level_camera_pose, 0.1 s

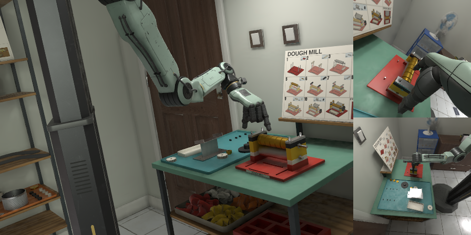R 262 385 1495, 5 100 -2, 55 -4 -83, 81, tips 20 -13 148, 20 121 150, 8 52 89, -14 48 80. Base. Camera 1300, -3 20 98, 99 16 0
R566596624505600498555496417081t500500500i500500500m500500500r500500500 B500500500

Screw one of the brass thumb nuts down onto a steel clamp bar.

R566593626505600498561496421069t500510501i500494500
